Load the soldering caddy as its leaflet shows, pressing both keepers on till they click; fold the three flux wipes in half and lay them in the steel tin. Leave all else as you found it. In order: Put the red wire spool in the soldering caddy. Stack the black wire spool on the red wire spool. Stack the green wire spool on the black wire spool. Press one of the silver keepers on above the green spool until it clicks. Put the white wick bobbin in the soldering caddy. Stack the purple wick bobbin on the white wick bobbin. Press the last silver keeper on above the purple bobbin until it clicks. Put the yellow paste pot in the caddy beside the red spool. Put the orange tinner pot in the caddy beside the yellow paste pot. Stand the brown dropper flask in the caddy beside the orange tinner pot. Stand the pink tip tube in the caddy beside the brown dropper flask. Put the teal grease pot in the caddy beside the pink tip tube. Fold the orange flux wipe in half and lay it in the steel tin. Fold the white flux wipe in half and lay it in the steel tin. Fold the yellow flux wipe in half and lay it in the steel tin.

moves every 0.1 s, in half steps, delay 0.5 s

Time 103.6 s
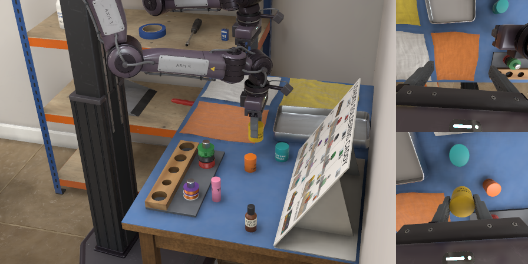C533 R531723597500600500471500404044e445652580 L529686632500600500463500407110e462652688

R427500514
R426500508
R426500500
R426500496
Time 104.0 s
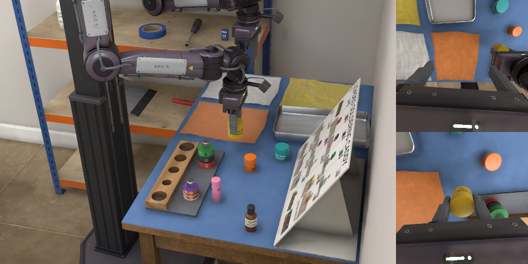C533 R516722600500600500471500404044e431653579 L529686632500600500463500407110e462652688

R428500491
R433504489
R443512491
R464524496
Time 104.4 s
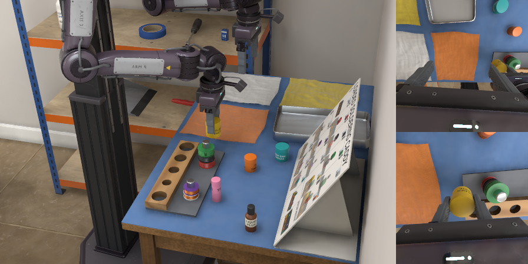C533 R500722602500600500471500404044e417651575 L529686632500600500463500407110e462652688

R484532499e503498484
R496526500e512502489
R500516502e506502498
R500508502
